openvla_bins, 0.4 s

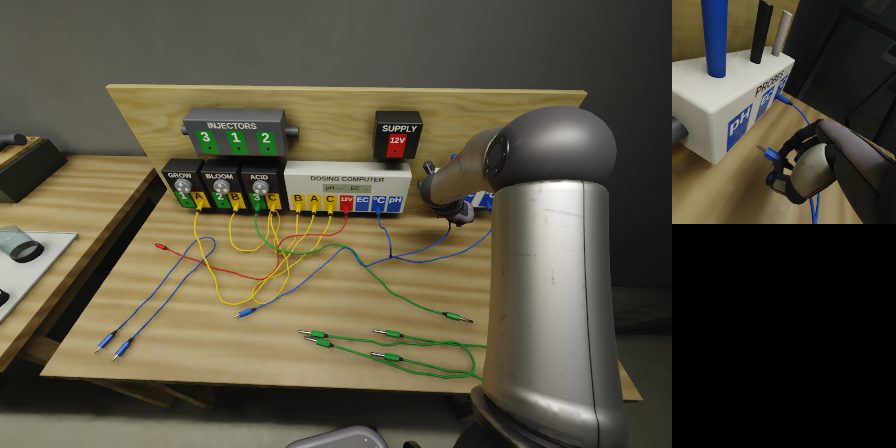R 294 -16 706, -3 31 95, 100 10 0, 2, tips 15 28 91, 15 46 92, 6 38 52, -8 37 46. Base. Head -12 48. Camera 603, 0 -67 -74

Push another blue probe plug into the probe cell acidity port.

128 123 134 128 128 128 0 128 129 128 128 127 127 128 128 128 128 128 128 128 128 128 128 128
